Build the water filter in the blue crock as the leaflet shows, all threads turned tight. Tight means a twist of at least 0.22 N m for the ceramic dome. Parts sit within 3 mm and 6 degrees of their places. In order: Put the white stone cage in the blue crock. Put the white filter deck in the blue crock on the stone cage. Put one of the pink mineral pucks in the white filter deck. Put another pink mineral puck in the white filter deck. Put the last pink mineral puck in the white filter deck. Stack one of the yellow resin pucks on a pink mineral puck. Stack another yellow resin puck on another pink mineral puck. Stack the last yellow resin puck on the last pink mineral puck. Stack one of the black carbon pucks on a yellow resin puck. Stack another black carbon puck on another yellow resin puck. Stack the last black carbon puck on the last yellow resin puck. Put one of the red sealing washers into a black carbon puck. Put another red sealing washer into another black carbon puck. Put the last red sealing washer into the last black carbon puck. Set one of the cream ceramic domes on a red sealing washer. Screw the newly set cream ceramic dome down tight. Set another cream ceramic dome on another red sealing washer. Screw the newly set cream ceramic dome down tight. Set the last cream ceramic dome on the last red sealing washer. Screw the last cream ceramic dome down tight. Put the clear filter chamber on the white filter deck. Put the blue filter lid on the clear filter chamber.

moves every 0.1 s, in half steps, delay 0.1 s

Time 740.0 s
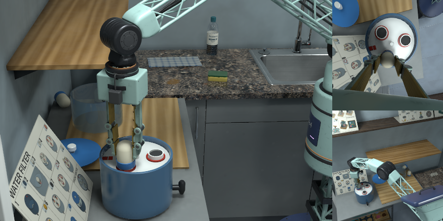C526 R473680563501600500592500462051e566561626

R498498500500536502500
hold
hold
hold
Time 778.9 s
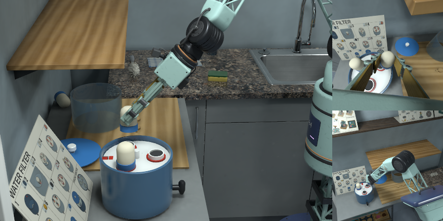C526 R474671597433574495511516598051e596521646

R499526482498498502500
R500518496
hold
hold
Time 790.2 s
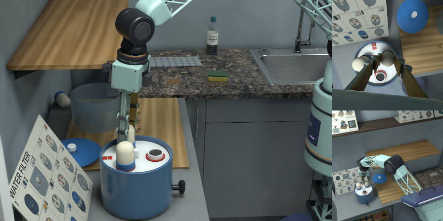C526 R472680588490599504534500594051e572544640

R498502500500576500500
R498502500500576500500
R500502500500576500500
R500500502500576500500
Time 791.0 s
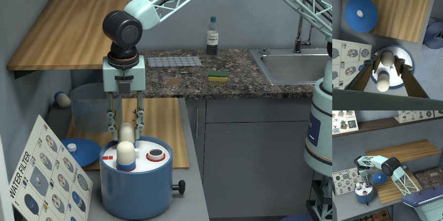C526 R471680588500599510600500502051e566553636

R500502502500584500500
R500502502500584500500
R500502502500582500511
R500500502500556500500
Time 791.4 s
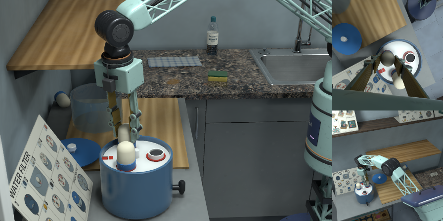C526 R471680588506599508581500441051e563557636

hold
R500500500500502500500
R500500500500496500500
R500502500500470500500
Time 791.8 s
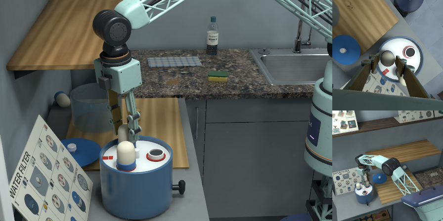C526 R471680588508599507569500428063e562557637

R502500498500436500500
R502500498500418500500
R502500500500414500500
R500500500500414500500
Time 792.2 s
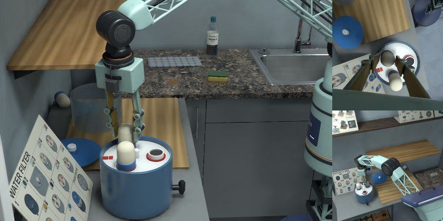C526 R471680588505599509592499462063e563556636

R500498498500416502500
R502498500500418502500
R502498500500420502500
R500500500500422500500
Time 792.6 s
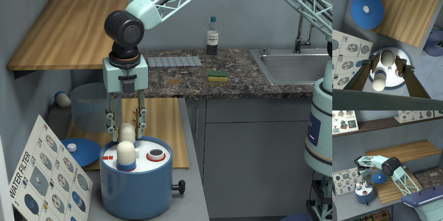C526 R471680588497599510594500533063e567552636

R500500500500422500500
R500498502500424500500
R502498502500424500500
R500500502500426500500
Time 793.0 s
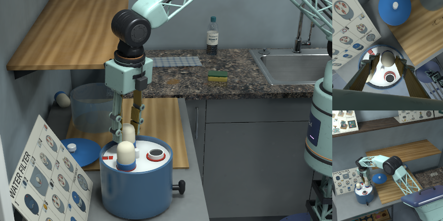C526 R471680588493599507565499576063e570547638

R500500502500428502500
R500500500500428500500
R500498500498428500500
R500500500498430500500
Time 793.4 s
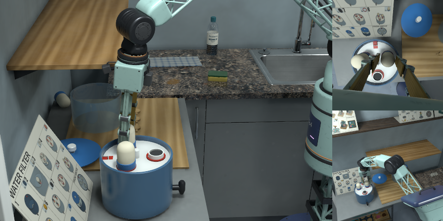C526 R471680588489599502513499599063e572544640

R502500502500432500500
R500500500500432500500
R498500502500430498500
R500498502498430498500
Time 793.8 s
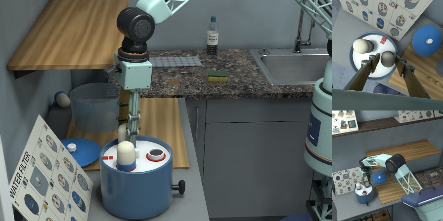C526 R472680588490599496454499589063e572542643

R500500500498430500500
R500500500500430500477
R500500500500448500500
hold
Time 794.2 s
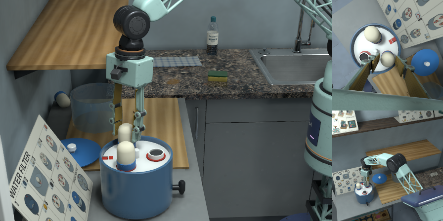C526 R471680589494599492416499554063e570543645

hold
R500500500500500500500
hold
hold
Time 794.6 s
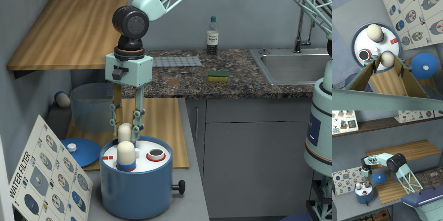C526 R471680589494599491413499550051e570543645

R500500500500520500500
R500500500500548500500
R500500498500566500500
R500500498500570500500
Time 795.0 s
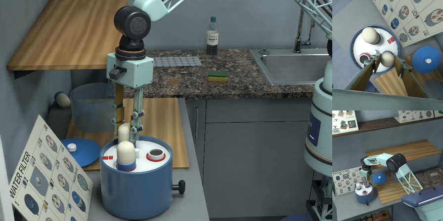C526 R471680589492599493428499569051e570543645

R500500498500570500500
R500500498500568500500
R500500498500568500500
R500500498500570500500
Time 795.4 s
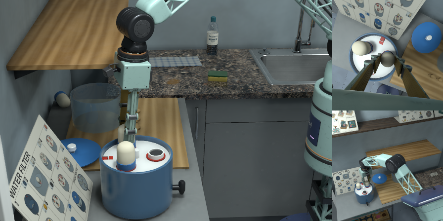C526 R471680589490599498474499596051e572543643

R500500498500570500500
R500500498500572500500
R500500498500572500500
R500500498500572500500
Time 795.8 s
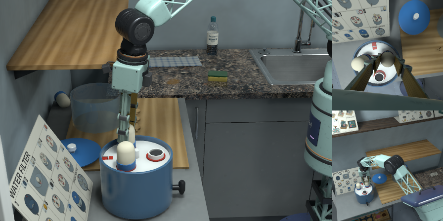C526 R471680588490599503522499598051e572544640

R500500498500574500500
R500500500500576500500
R498500500500576500500
R498500500500578500500
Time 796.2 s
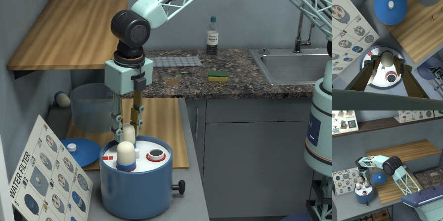C526 R472680588493599508571499570051e570548637

R498500500500578500500
R498500500500580500500
R498500500500582500500
R498500500500582500500
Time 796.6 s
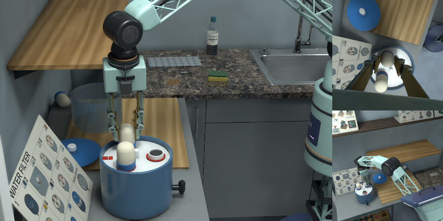C526 R471680588500599510600499508051e566553636

R500500500500584500500
R500500500500586500500
R500500500500584500500
R498500500500568500512
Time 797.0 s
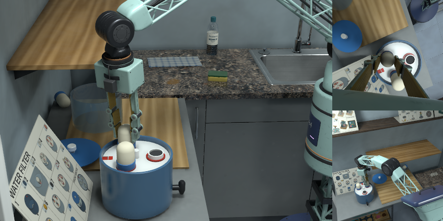C526 R471680588506599508584499446051e563556636

R498500500500534500500
hold
hold
hold
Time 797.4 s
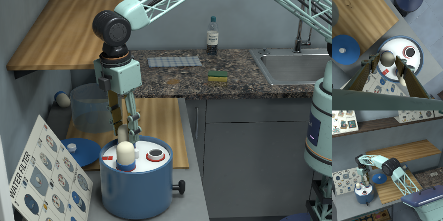C526 R471680588508599507569499428063e562558637

hold
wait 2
R502500500500464500500
R502500500500426500500
R502500498500414500500
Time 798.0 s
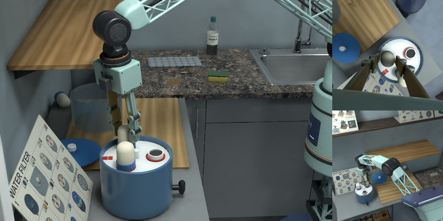C526 R471680588507599507577499436063e562557637

R500500500502414502500
R500500500502416502500
R502498500500418500500
R500498500500418500500
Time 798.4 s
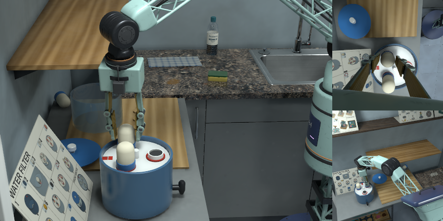C526 R471680588502599510599500489063e565554636

R502500500500420500500
R502500500500422500500
R500500502500422500500
R500498502500424502500
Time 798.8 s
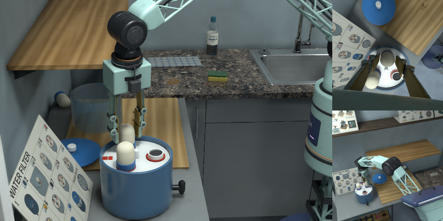C526 R471681588495599509583499556063e569550636

R500498500500426502500
R502500500500426500500
R500498500498428498500
R500498502498428500500
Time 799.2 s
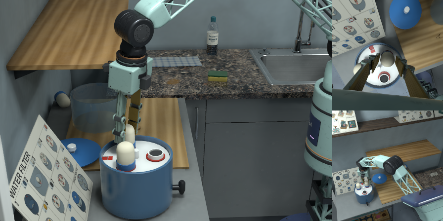C526 R471680588490599505544499590063e571545639

R500500502500430500500
R502500500500430500500
R500500500500430500500
R500498502498430500500
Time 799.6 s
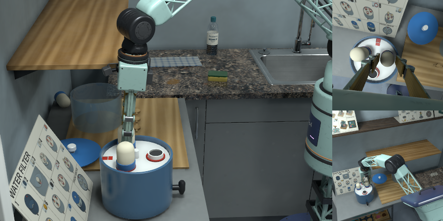C526 R472680588489599500490499600063e572543642

R500500500498430498500
R498500502500430498500
R498500500500432500500
R500500500498434500476
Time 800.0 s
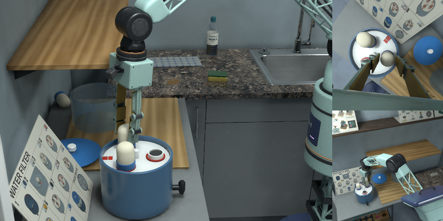C526 R471680589491599494440499580063e571543644

R500500500498454500500
R500500502500482500500
R500500500
R500500500500504500500
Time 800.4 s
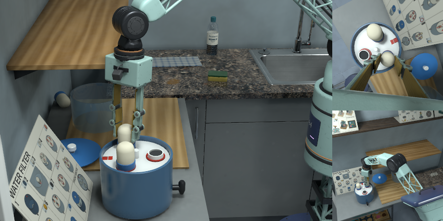C526 R471680589494599491413500549052e570543645

R500500500500526500500
R500500500500554500500
R500500500500568500500
R500500498500570500500
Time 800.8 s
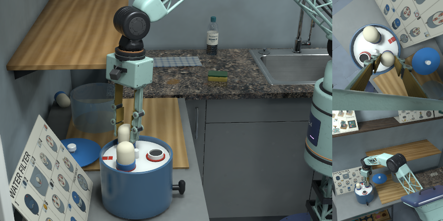C526 R471680589493599493425500566051e570543645

R500500498500568500500
R500500498500570500500
R500500500500570500500
R500500500500570500500
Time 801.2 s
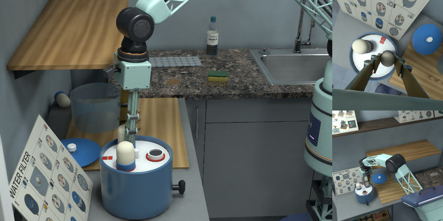C526 R471680589490599497464500593051e572543642

R500500500500570500500
R500500498500570500500
R500500498500572500500
R500500498500574500500
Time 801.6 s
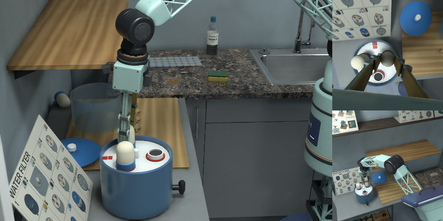C526 R471680588490599502518500598051e571544640

R500500500500574500500
R500500500500574500500
R498500500500576500500
R498500500500578500500
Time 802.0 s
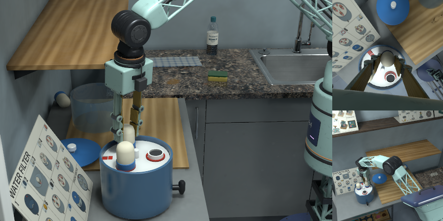C526 R471680588493599507568500573051e570548637

R498500500500580500500
R500500500500580500500
R500500500500580500500
R500500500500582500500
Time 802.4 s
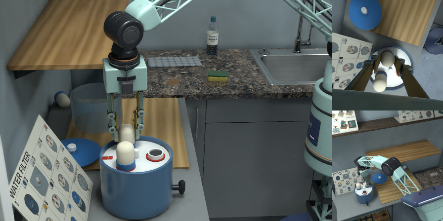C526 R471680588498599510598500521051e566553636

R498500500500586500500
R498500502500586500500
R498500502500584500511
R500500500500562500500
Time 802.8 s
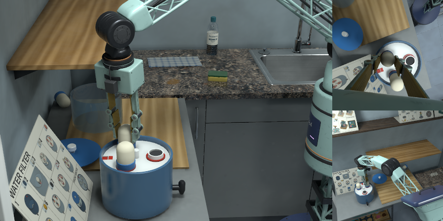C526 R471680588506599509587500450051e563557636

R500500500500528500500
hold
hold
R500500500500474500500
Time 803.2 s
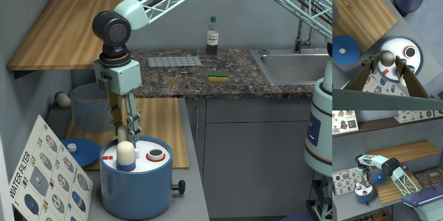C526 R471680588508599507569500428063e561558637

R500500500500440500500
R502500498500420500500
R502500500500414502500
R502500500500414502500
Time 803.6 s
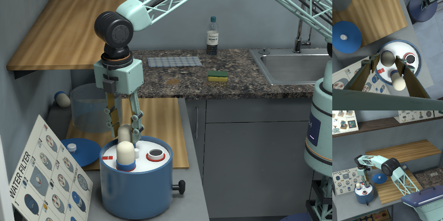C526 R471680588505599509591499459062e563557636

R502498498500416500500
R500498498500418500500
R500500500500420500500
R500500502500422502500
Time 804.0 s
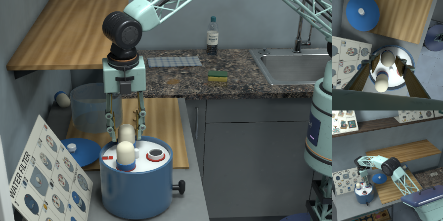C526 R471680588499599510597499523063e567552636

R500500502500422502500
R502498502500422500500
R502498500500424500500
R500500500500426500500
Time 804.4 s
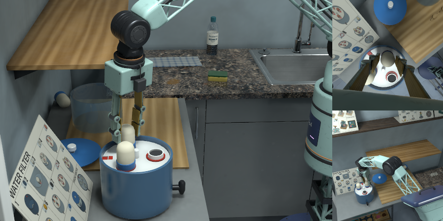C526 R471680588492599507567500574063e570548637

R500498502500428500500
R500500502500428500500
R500500500498428500500
R500500500498430500500
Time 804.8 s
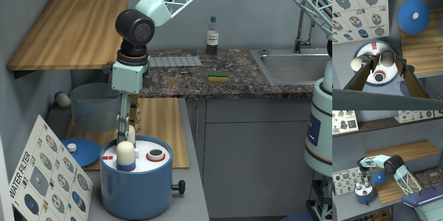C526 R471680589490599503516499599063e572544640

R500500502500432500500
R500500500500432500500
R500498500500430500500
R500498502498430498500
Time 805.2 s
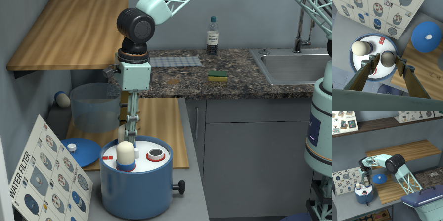C526 R471681588490599497463499593063e572543643

R500500502498430498500
R498502502500430500500
R500500500500444500477
R500500498500472500500
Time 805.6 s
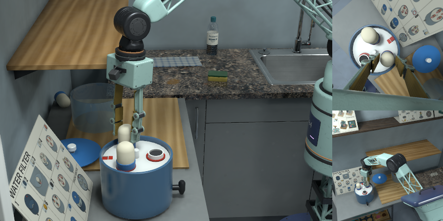C526 R471680589493599492420499560063e570543645

hold
hold
R500500500
hold
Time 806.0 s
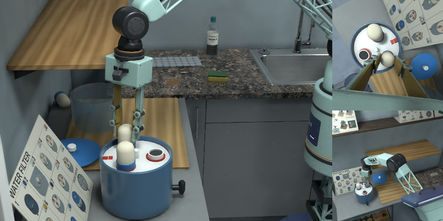C526 R471680589494599492413499549051e570543645

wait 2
R500500500498530500500
R500500500498560500500
R500500498500570500500
R500500498500570498500
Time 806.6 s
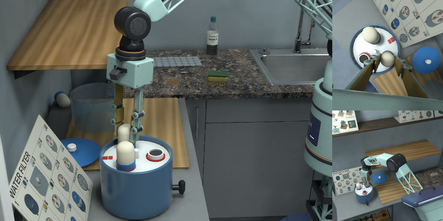C526 R471680589492599493427499568051e571542645

R500500498500570498500
R500500500500570500500
R500500500498570500500
R500500498498570500500
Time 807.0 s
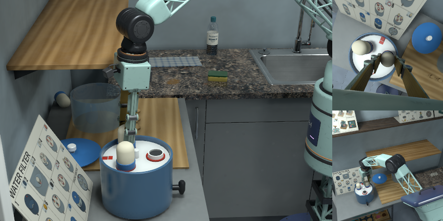C526 R471680589490599498473499596051e572543642

R500500498500570500500
R500500498500570500500
R502500500500572500500
R500500500500574500500
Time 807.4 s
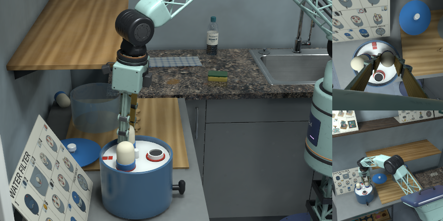C526 R471681588490599503520499598051e571545639

R500500498500574500500
R500500498500576500500
R498500500500576502500
R498500500500578502500
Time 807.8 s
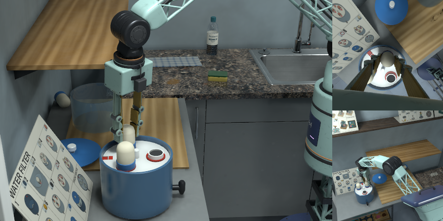C526 R471681588494599508575499566051e569549637

R498500500500580500500
R498500500500580500500
R498500500500582500500
R498500500500584500500
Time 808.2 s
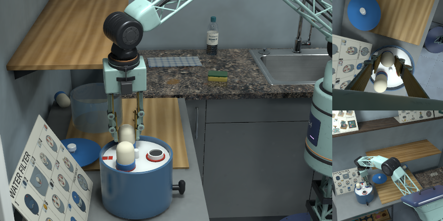C526 R471681588499599511599499510051e566553636

R498500500500584500500
R500500500500584500500
R500500500500582500511
R500500500500556500500
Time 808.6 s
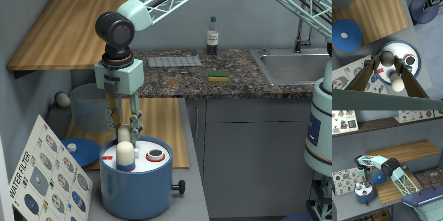C526 R471681588505599509589500455051e563557636

hold
R500500500500502500500
R500500502500496500500
R500500502500470500500
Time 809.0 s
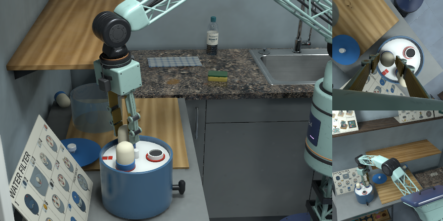C526 R471681588508599507569499428063e561558637

R500500500500436500500
R502500498500418502500
R502500498500414502500
R502498498500414500500
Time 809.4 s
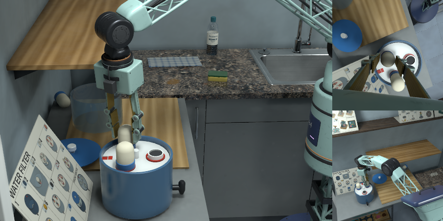C526 R471681588505599509592499462063e563556636

R500500500500416500500
R500500500500418502500
R502498500500420502500
R502500500500422500500
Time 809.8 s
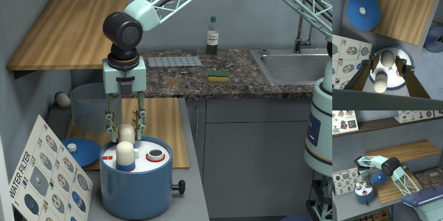C526 R471681588498599510597500526063e567552636

R500500502500422500500
R500498502500424500500
R500498500500426500500
R500502502500426500500
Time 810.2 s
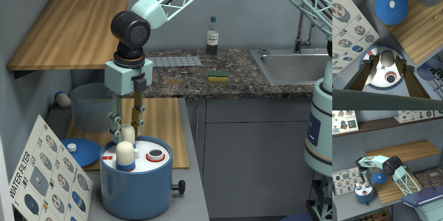C526 R471681588492599507565500576063e570548637

R500500502500426500500
R502498502498428500500
R500498500498430500500
R500500500500430500500
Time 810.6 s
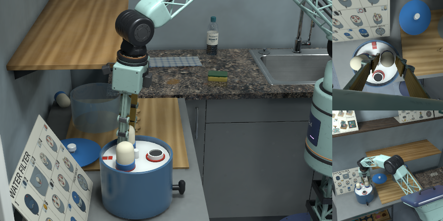C526 R471681588490599502513499599063e571544640

R500500500500430500500
R500500500500430500500
R500498502498430500500
R500500500498430500500
